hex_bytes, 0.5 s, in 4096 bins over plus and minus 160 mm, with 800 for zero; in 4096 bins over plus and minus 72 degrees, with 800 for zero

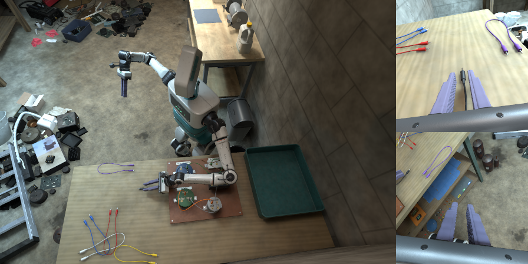R -445 1142 968, -11 82 -56, -58 40 70, 20. L -260 1372 399, -86 51 -7, -8 0 100, 26. Base. Camera 1411, 5 86 52, 100 -6 0

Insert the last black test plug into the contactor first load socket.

800800800800800800D857A28079627FA7F07FECC5800800800
